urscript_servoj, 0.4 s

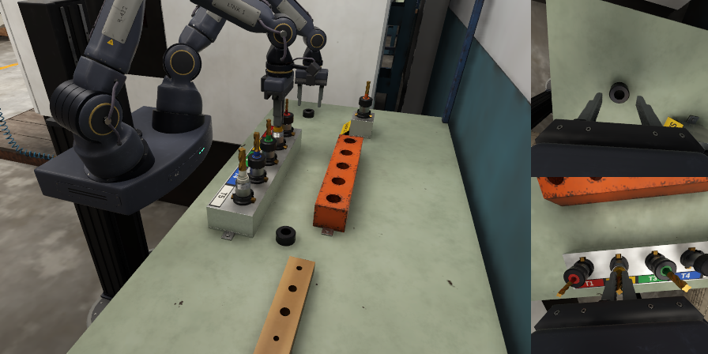R joints -73 55 -47 89 23 63 23, 402 89 990, 0 -1 -100, 1 -100 1, 9. L joints 30 27 -7 94 -18 48 73, 405 478 902, 0 0 -100, 99 14 0, 61. Torso joints 529. Base. Camera 648 -771 1369, -26 81 -53, 95 32 1
servoj([-1.2655, 0.9530, -0.8184, 1.5459, 0.3942, 1.1025, 0.4010]) # right
rq_move(235) # right
servoj([0.5228, 0.4779, -0.1207, 1.6428, -0.3106, 0.8413, 1.2741]) # left
rq_move(113) # left
set_torso([0.529])
set_base([0.000, 0.000, 0.0000])

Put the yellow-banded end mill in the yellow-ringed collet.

servoj([-1.2743, 0.9625, -0.8371, 1.5455, 0.4115, 1.1079, 0.3873]) # right
rq_move(198) # right
set_base([0.000, 0.000, -0.0001])
